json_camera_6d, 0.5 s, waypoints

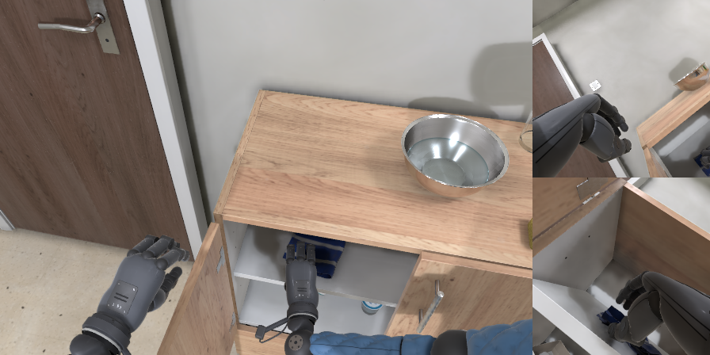R 69 196 1061, 6 -23 97, 2 -97 -23, 35, tips 17 21 124, 26 72 124, 6 72 125, -15 72 121. L -142 138 711, 31 -12 94, -22 96 19, 12, tips 17 -32 124, 25 -61 124, 6 -61 124, -14 -61 121. Camera 1513, -2 -66 -75
{"right": {"position": [0.069, 0.196, 1.061], "rotation": [-0.998, -0.029, 0.052, 0.016, -0.972, -0.233], "gripper": 0.035, "thumb": [0.017, 0.021, 0.124], "index": [0.026, 0.072, 0.124], "middle": [0.006, 0.072, 0.125], "ring": [-0.015, 0.072, 0.121]}, "left": {"position": [-0.142, 0.138, 0.711], "rotation": [0.926, 0.268, -0.266, -0.221, 0.956, 0.194], "gripper": 0.012, "thumb": [0.017, -0.032, 0.124], "index": [0.025, -0.061, 0.124], "middle": [0.006, -0.061, 0.124], "ring": [-0.014, -0.061, 0.121]}}

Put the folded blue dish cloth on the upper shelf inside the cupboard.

{"right": {"position": [0.060, 0.224, 1.032], "rotation": [-0.998, -0.027, 0.052, 0.014, -0.974, -0.228], "gripper": 0.044, "thumb": [0.017, 0.012, 0.124], "index": [0.026, 0.072, 0.124], "middle": [0.006, 0.072, 0.124], "ring": [-0.015, 0.072, 0.121]}, "left": {"position": [-0.143, 0.138, 0.711], "rotation": [0.926, 0.268, -0.266, -0.221, 0.956, 0.193], "gripper": 0.012, "thumb": [0.017, -0.032, 0.124], "index": [0.025, -0.061, 0.124], "middle": [0.006, -0.061, 0.124], "ring": [-0.014, -0.062, 0.121]}}
